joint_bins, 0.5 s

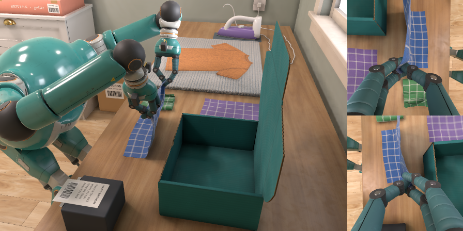R joints 129 67 -58 79 119 -100 40, 569 -138 930, -10 43 -90, 98 21 -1, 0, tips 0 2 142, 12 3 146, -12 -8 142. L joints 139 69 -68 100 -64 86 -101, 520 78 925, 7 -36 -93, -98 -20 0, 0, tips 0 0 143, 12 -3 146, -12 3 145. Torso joints 228. Base. Camera 953 -783 1382, -36 77 -53, 91 42 0

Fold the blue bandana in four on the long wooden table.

121 115 116 107 119 139 108 0 128 128 128 128 128 128 128 128 128 115 125 118 115 119 116 108 0 128 128 128 128 128 128 128 128 128 128 128 128 128
